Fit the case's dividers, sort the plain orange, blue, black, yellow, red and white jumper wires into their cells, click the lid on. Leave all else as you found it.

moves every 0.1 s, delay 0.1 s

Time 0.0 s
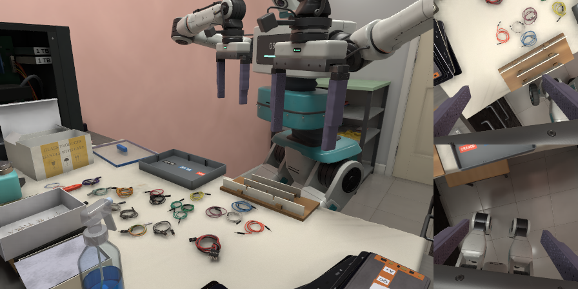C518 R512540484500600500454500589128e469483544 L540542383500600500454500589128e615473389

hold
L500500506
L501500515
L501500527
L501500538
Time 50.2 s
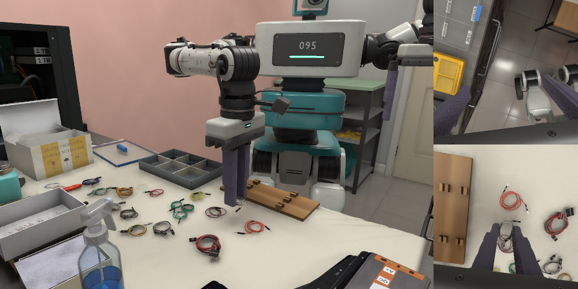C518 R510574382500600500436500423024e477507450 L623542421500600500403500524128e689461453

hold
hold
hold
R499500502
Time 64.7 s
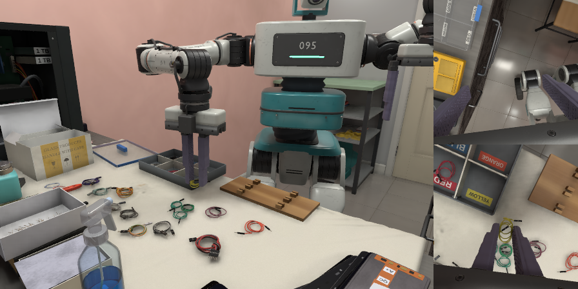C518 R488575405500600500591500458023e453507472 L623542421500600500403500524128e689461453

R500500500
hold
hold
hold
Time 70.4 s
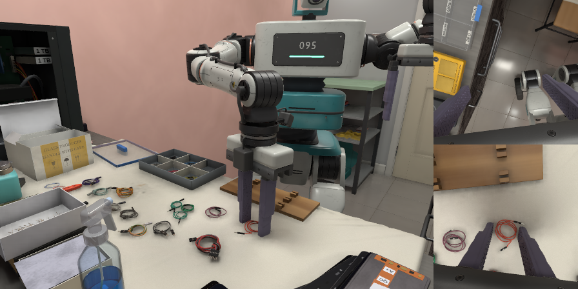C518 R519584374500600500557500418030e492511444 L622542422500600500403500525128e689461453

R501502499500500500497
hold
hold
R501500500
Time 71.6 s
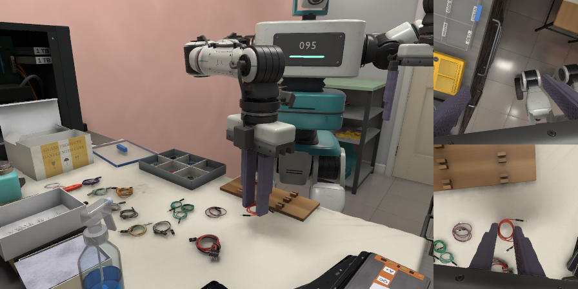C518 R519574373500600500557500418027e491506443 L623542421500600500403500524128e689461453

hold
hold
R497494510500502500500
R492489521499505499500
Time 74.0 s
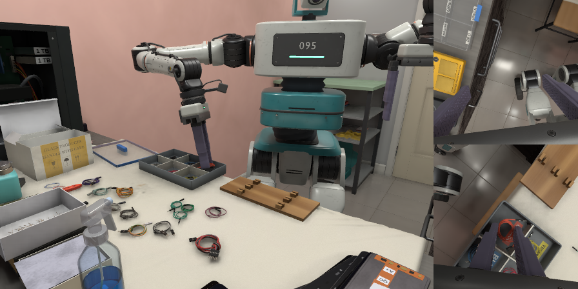C518 R493579440518597484481487403027e439508512 L622542421500600500403500525128e689461453

R500508499508500510500e504503467
R500508500510500512500e506506462
R500507500509500510500
R500504499506500507500
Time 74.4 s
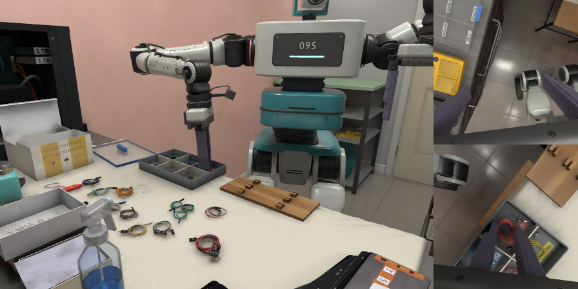C518 R493582440504600496483497402027e441509498 L623542421500600500403500524128e689461453

hold
hold
hold
hold
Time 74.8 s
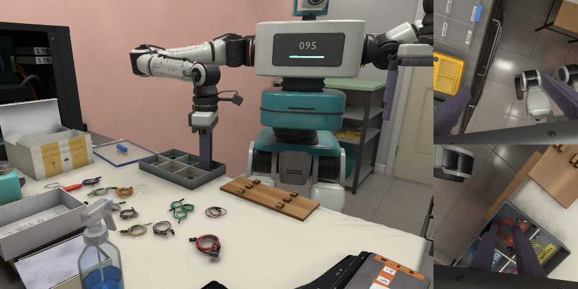C518 R493583440500600500483500402027e442510495 L622542421500600500403500525128e689461453

R500501500500500500510
hold
hold
hold
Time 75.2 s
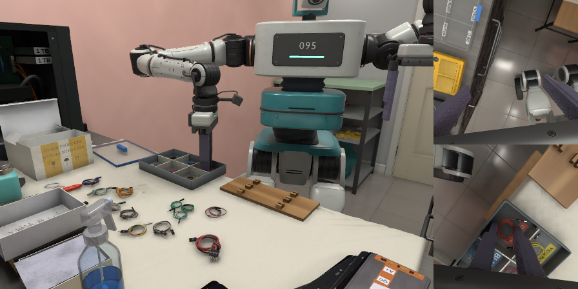C518 R493583440500600500483500402037e442510495 L622542421500600500403500524128e689461453

R500497500
R500485500
R497474502500501500500
R481479511500504500500
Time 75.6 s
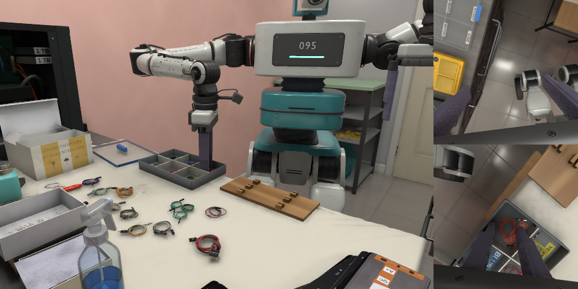C518 R493579440500600499482499402037e442508496 L622542421500600500403500524128e689461453

R465491521500508500494
R456498526500511500500
R455500527500511500500
R455500527501511500500
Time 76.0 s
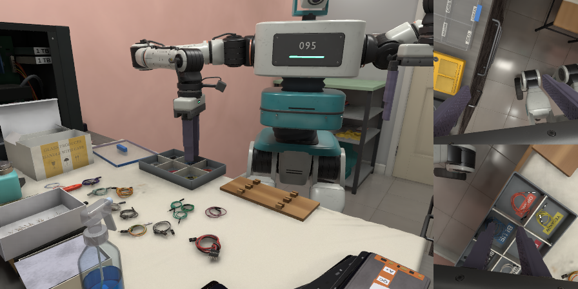C518 R478575449500600499470499405034e438505517 L622542421500600500403500525128e689461453

R455500527501511501500
R455500526500511501500
R455500526500512500500
R455500527501512500500
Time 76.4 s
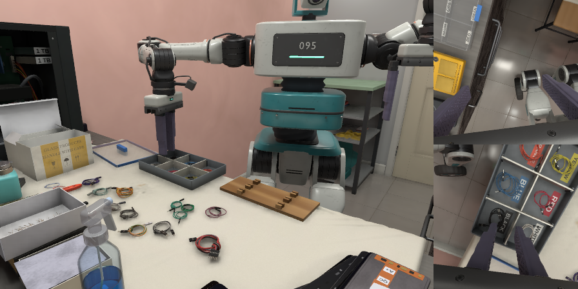C518 R458575461500600499454500411031e441501536 L623542421500600500403500524128e689461453

R455500526500511501500
R455500526500511501500e509497527
R455500527500511500500e509499521
R455500526500511500500e508498518
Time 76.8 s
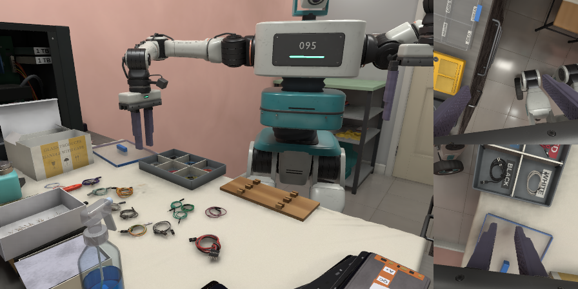C518 R438575473500600500439500421031e445499548 L623542421500600500403500524128e689461453

R458501525501511501500e506497512
R467500520501509501500e504499508
R477500514500506501500
R488500507
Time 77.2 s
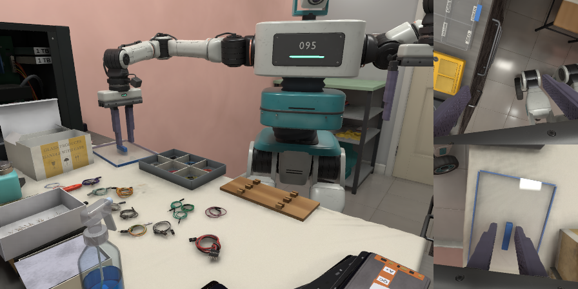C518 R422575482500600500428500430031e447498553 L622542421500600500403500524128e689461453

R496500502
hold
hold
R501507500
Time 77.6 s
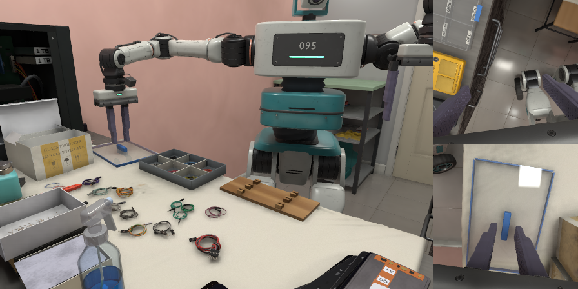C518 R419575484500600500427499431031e447498553 L623542421500600500403500524128e689461453

R501514499
R500516499
R500514499
R500508500
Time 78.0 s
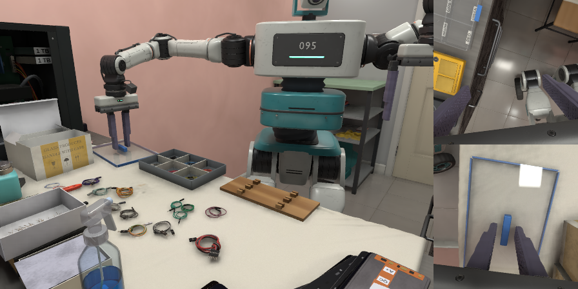C518 R420581483500600500427500431031e447498552 L622542421500600500403500524128e689461453

hold
hold
R501500500500500500468
hold
R500500500
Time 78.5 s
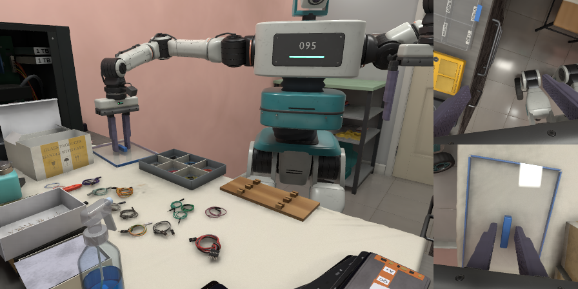C518 R420582483499600500427500431031e447498552 L622542421500600500403500524128e689461453

hold
hold
hold
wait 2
R500489500
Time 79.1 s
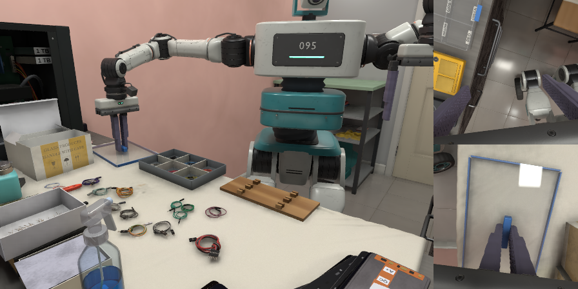C518 R420582483499600500427500431012e447498552 L623542421500600500403500524128e689461453

R502478498
R513472490
R526473482
R535483475500498500500
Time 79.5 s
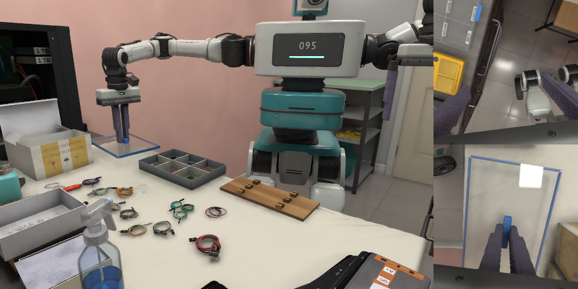C518 R427570478499600500428499431012e447498551 L623542421500600500403500524128e689461453

R539494471500497499500
R541499470500497499500
R542500470500497499500
R542500471500497500500
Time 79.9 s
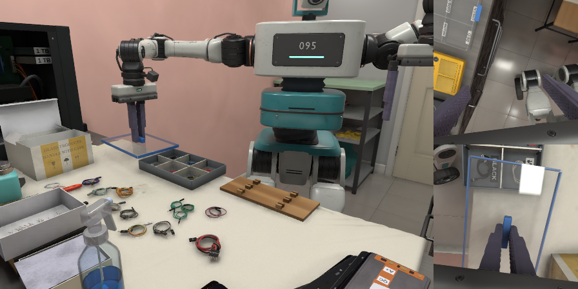C518 R443569466499600500431500428012e442499541 L622542421500600500403500524128e689461453

R542500471500497500500
R542500470500497499500
R541500471500498499500
R540501472500498500500e496505458
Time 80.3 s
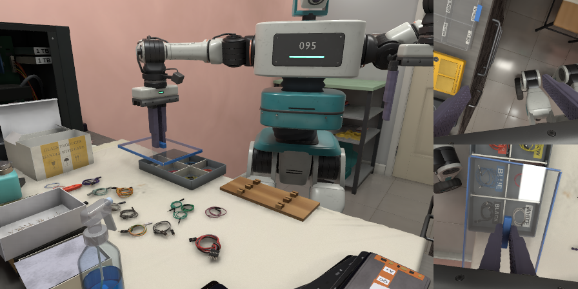C518 R464570452499600501434500425012e439503524 L622542421500600500403500525128e689461453

R537502473499497500500e498503460
R529506479
R519508487
R509506494500500499500
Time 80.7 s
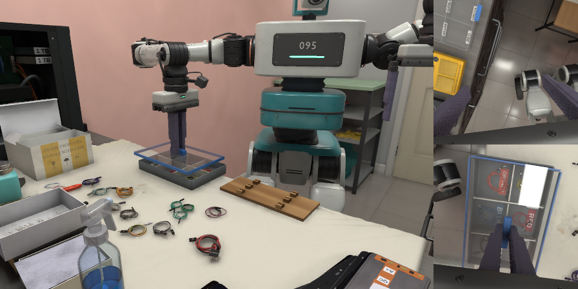C518 R475572444499600500435499424012e439505510 L623542421500600500403500525128e689461453

hold
hold
hold
R501501500499499502500
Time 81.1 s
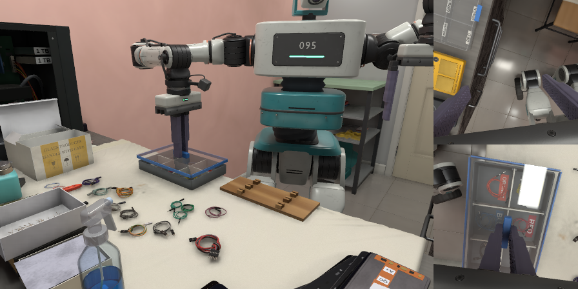C518 R475573444500600500435500424012e439505509 L622542421500600500403500524128e689461453

R501503500499499503500
R501504500
R500504500
R499503500
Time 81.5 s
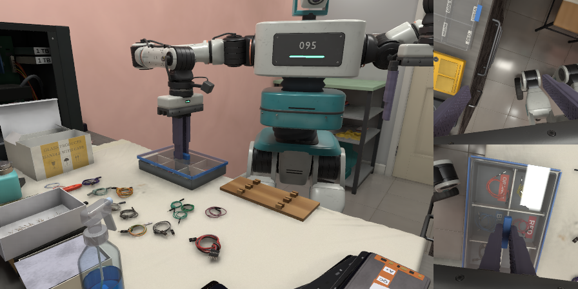C518 R475574444497600499436498423012e439505509 L622542421500600500403500524128e689461453

R497501500
R498502500500500499500
R499504500501500498500
R500506500
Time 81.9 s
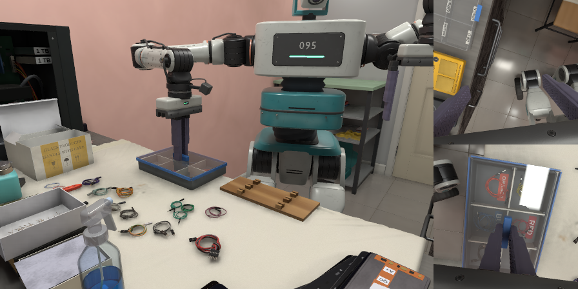C518 R475576444499600500436499423012e439506509 L623542421500600500403500524128e689461453

R501506500500500499500
R501503500
R501503501
hold
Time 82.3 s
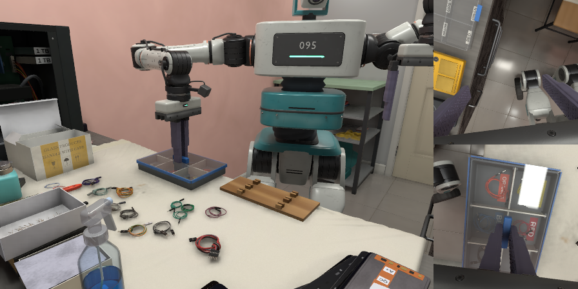C518 R475576444499600500436500423012e439506509 L623542421500600500403500524128e689461453

hold
hold
R501508501
R501513501
R501517501
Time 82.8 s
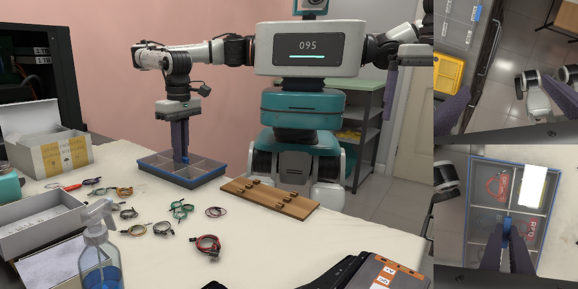C518 R475577444499600500436499423012e439506510 L623542422500600500403500525128e689461453

R501519501
R501521501
hold
R501516501
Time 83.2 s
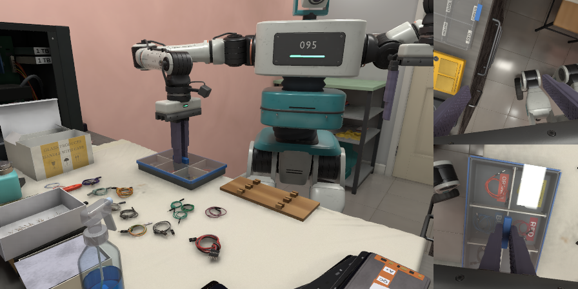C518 R475577444499600499436499423012e439506510 L623542422500600500403500525128e689461453

R501510501
R501504501
R501499501
R501497500
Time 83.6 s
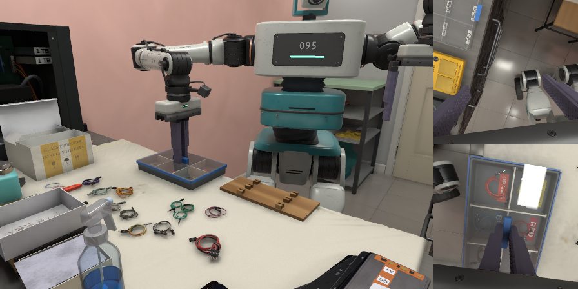C518 R475577444499600499436499423012e439506510 L623542421500600500403500524128e689461453

R501496500
hold
hold
hold
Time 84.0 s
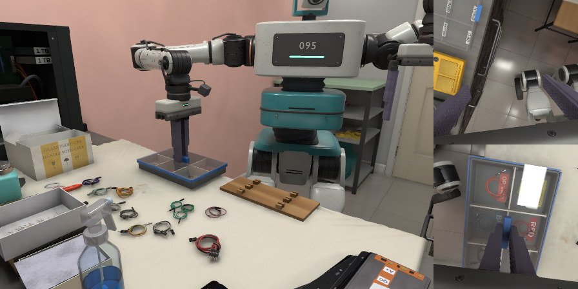C518 R475576444500600500436500423012e439506510 L622542421500600500403500524128e689461453

hold
R500500500
R500502500500500500518
R500502500
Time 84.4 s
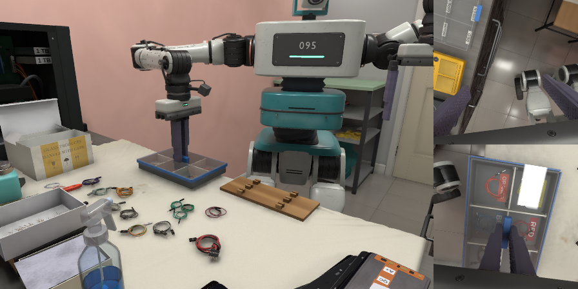C518 R475576444500600500436500423012e439506510 L622542421500600500403500524128e689461453

hold
hold
hold
hold
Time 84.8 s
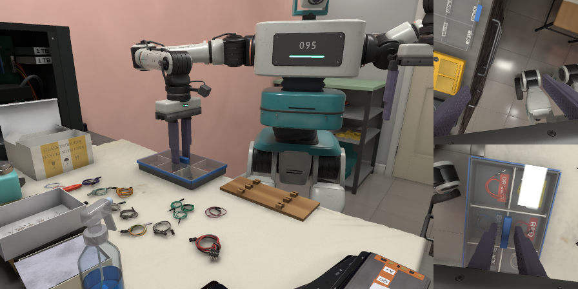C518 R475577444500600500436500423030e439506510 L623542421500600500403500524128e689461453

R500499500
R500488500
R500475500
R500461500
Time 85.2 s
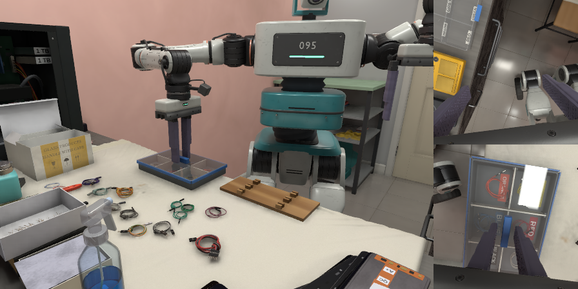C518 R475573444500600500436500423030e439505510 L622542421500600500403500524128e689461453

R500454500
R500460500
R500472501
R500486500e500493497 Le500500500
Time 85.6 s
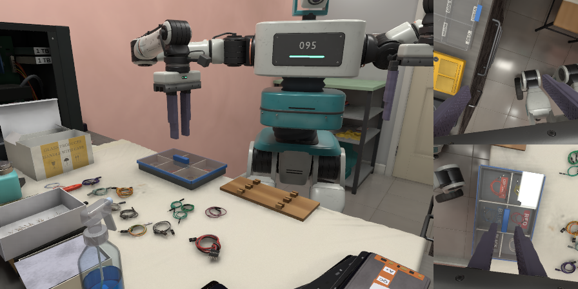C518 R475555444500600499436499423030e439502508 L623542421500600500403500524128e689461453

R500496500
hold
hold
hold
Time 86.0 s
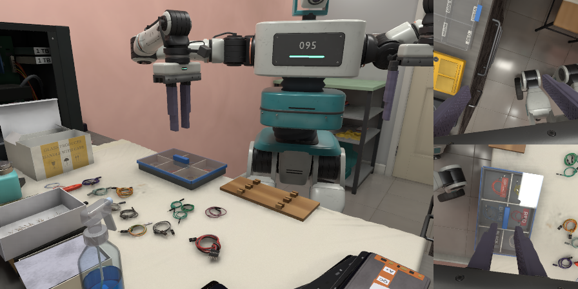C518 R475553444500600500436500423030e439500508 L623542421500600500403500524128e689461453

hold
hold
hold
hold
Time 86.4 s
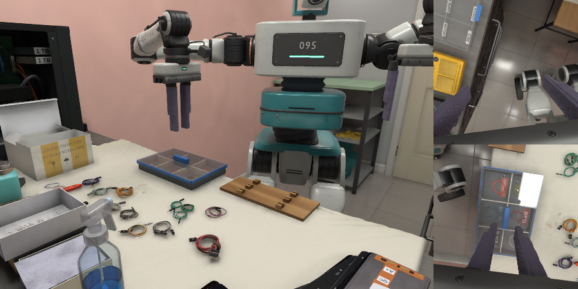C518 R475553444500600500436500423030e439500508 L623542421500600500403500524128e689461453

hold
hold
hold
hold
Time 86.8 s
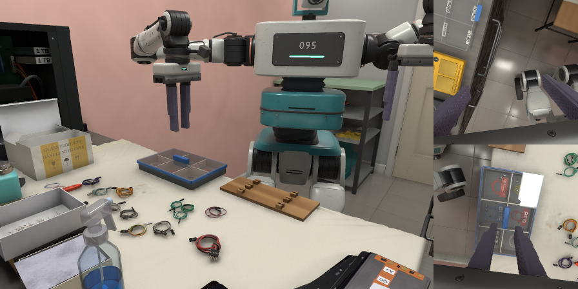C518 R475553444500600500436500423030e439500508 L623542421500600500403500524128e689461453

done
